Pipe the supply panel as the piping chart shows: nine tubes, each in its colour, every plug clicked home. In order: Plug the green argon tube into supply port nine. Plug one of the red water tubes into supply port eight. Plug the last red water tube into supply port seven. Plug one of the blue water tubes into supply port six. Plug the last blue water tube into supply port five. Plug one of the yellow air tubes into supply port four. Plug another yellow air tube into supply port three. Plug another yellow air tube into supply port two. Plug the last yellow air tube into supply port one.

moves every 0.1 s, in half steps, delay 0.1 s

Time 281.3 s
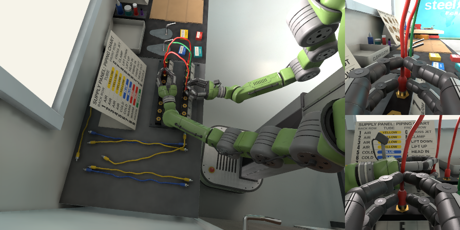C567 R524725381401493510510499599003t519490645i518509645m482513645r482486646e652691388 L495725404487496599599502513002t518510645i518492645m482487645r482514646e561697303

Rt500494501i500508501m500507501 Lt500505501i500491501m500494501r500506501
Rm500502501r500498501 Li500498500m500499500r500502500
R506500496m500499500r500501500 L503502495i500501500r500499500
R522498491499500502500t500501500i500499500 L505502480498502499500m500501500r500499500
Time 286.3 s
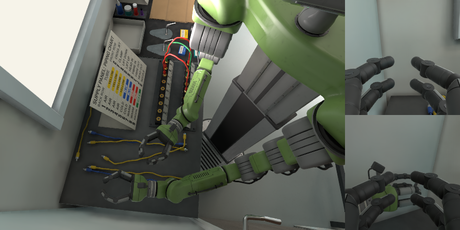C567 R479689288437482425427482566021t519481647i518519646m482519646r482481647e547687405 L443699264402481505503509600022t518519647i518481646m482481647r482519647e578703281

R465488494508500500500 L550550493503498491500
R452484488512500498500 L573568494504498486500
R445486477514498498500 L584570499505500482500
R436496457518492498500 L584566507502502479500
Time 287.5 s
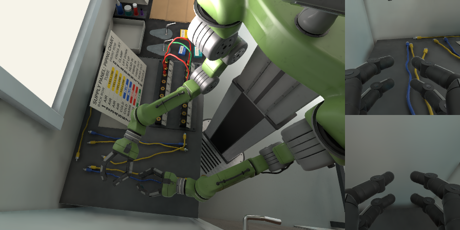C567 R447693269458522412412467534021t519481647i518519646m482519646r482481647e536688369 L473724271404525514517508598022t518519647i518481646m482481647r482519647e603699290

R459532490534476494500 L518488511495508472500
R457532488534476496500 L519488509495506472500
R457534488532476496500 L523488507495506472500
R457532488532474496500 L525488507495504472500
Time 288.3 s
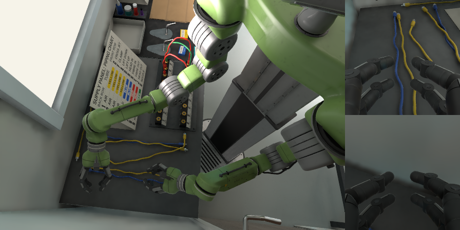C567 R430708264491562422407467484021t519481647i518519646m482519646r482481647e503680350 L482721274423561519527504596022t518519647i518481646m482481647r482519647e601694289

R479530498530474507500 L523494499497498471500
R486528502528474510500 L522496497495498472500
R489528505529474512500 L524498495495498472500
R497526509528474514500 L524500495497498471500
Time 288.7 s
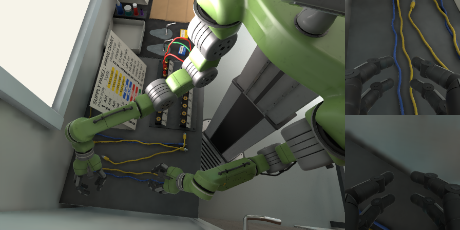C567 R425716264501577436414469461021t519481647i518519646m482519646r482481647e491674343 L487721273437576517526501596022t518519647i518481646m482481647r482519647e597692287

R501522510526474515500 L525502494497498471500
R503522516526472515500 L527502494496496474500
R503520518523472514500 L529504493496494474500
R502518520523470514500 L531506492496494474500
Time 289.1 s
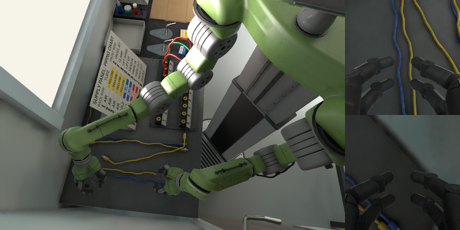C567 R424722267503588453427470439021t519481647i518519646m482519646r482481647e488671338 L492721272452587513524498597022t518519647i518481646m482481647r482519647e593689286

R499514523523470514500 L534504494494496475500
R495512525524470511500 L536506495495496476500
R491510526524470509500 L534508496495494476500
R485508526523470507500 L534510496495494476500
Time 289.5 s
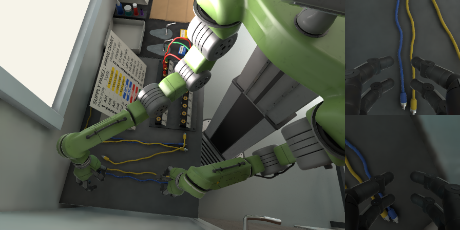C567 R424726272504595469445476420021t519481647i518519646m482519646r482481647e486669335 L500723270468594509520497598022t518519647i518481646m482481647r482519647e590686285

R479506527523468505500 L535510497495494476500
R474504529524468503500 L531512499493494477500
R470502530524470503500 L527514500493496479500
R471500528521474502500 L523512501494496481500
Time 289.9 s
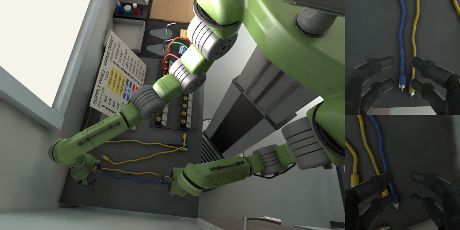C567 R419728278505599486466488407021t519481647i518519646m482519646r482481647e480665331 L507726269484599504515499599022t518519647i518481646m482481647r482519647e589684284

R477498522517480501500 L520508502495498485500
R489496512
R499496504504496501500
Le500468500
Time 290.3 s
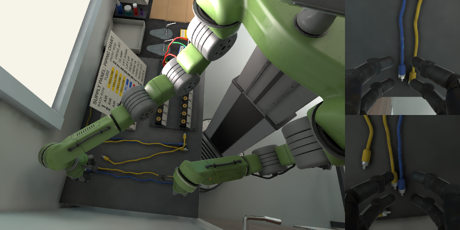C567 R414728283506600498480500402021t519481647i518519646m482519646r482481647e475659327 L511728269494600500513500599022t518519647i518481646m482481647r482519647e588682284

R503498501500500500500 Le500468500
hold
L500498500500500500500
hold
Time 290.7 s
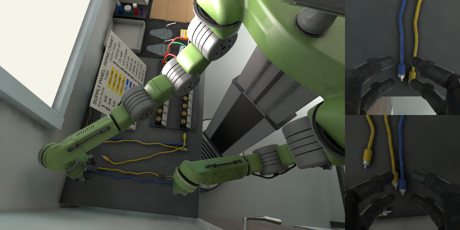C567 R414728283506600499480500402021t519481647i518519646m482519646r482481647e474659327 L511728269495600501513500599022t518519647i518481646m482481647r482519647e588681284

R512502498t500505500i500496500m500495500r500505500
R530506495499504503500 L503500501
R548512491499506504500t500505500i500495500r500505500
R560516490502506506500t500505500i500495500m500495500r500505500
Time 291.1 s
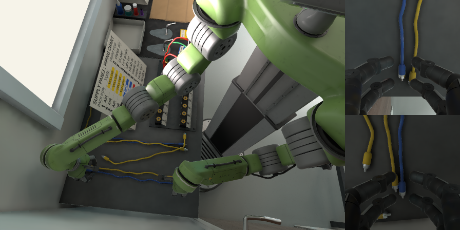C567 R417729282506600499479500402015t519485647i518516646m482516646r482484647e477661327 L511728269495600501513500599022t518519647i518481646m482481647r482519647e588681284

R563518489502506506500i500495500m500495500r500505500
R563520489501508504500t500503499i500496499m500496499r500505499
R558518490501508504500t500511495i500484493m500484493r500517493
R548516491t500503499i500496499m500496499r500504499
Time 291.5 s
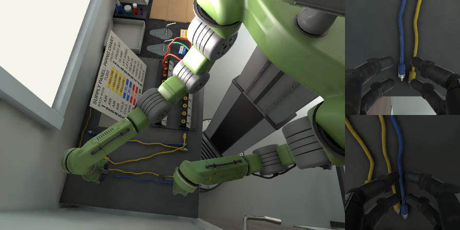C567 R429732280501600499475500403005t519490646i518511646m482511646r482489647e488669330 L511728269495600501513500599022t518519647i518481646m482481647r482519647e588681284

R532510494501504502500t500506498i500490496m500490496r500510496
Rt500497502i500504502m500503502r500496502
R504504501
R501510502t500497501i500504502
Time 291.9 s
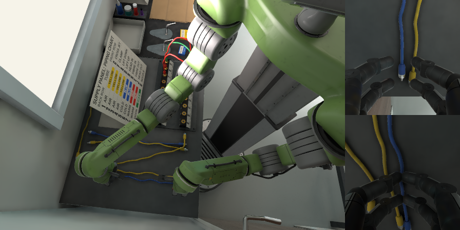C567 R436735278499600500471500404000t519493645i518506645m482507645r482494645e493672331 L511728269495600501513500599022t518519647i518481646m482481647r482519647e588681284

R503518501
R503520501
R501518502
R501516502
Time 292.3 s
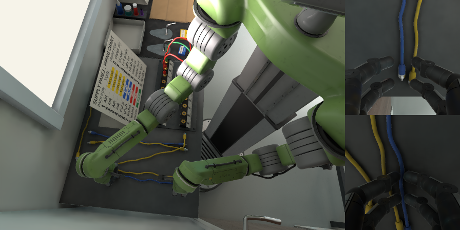C567 R436738278500600500471500404004t519490646i518510647m482509646r482491647e493673331 L511728269495600501513500599022t518519647i518481646m482481647r482519647e588681284

R501512502t500494500i500506500m500506500r500494500e500512500
Rt500489500i500511500m500512500r500488500e500512500 Le503476501
Rt500482500i500519500m500517500r500481500
R503502501t500481500i500521500m500516500r500479500
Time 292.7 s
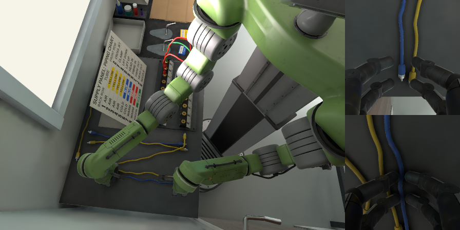C567 R436741278500600500472500404011t519486646i518513646m482513646r482487646e493675331 L511728269495600501513500599022t518519647i518481646m482481647r482519647e588680284

Rt500489500i500517499m500510500r500483499
Rt500494500i500512500m500504500r500488500
R503490501t499500500i500503500m500499500r500497500
R503472501t500510498i500482497m500485496r500518497
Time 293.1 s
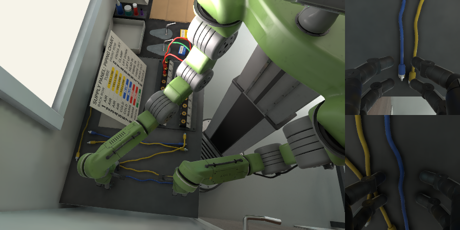C567 R436741278500600500472500404048t519469646i518533646m482527646r482467646e493675331 L511728269495600501513500599022t518519647i518481646m482481647r482519647e588678284

R490460503500498500500t500524492i500463488m500468487r500537488
R471464509499496498500t500533486i500451476m500456476r500549476
R454470512499494496500t500496503i500508504m500507505r500492504
R445474513498494494500t500490507i500518510m500515509r500487508
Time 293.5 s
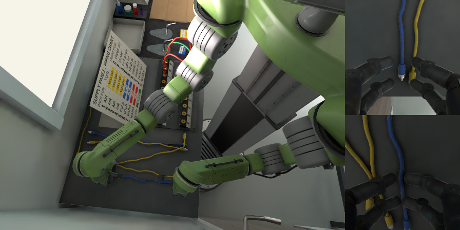C567 R433735279500600500473500404000t518491639i518503636m482504638r482493639e491672330 L511728269495600501513500599022t518519647i518481646m482481647r482519647e589678284

R442478514498494494500t500496504i500507507m500504505r500498504
R442478514499494496500t500515495i500479492m500481491r500522491
R448478514499494498500t500500501i500502501m500504501r500498501
R457480511499494498500t500495502i500509503
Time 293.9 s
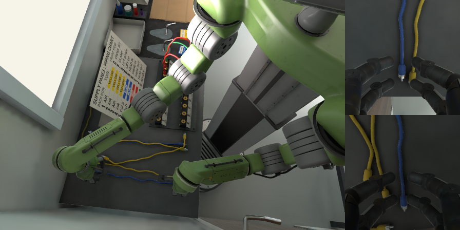C567 R421730282504600499477500403007t518487644i518510643m482508643r482490643e481665328 L511728269495600501513500599022t518519647i518481646m482481647r482519647e589678284

R473486508t500491503
Rt500496501
R501498502
hold
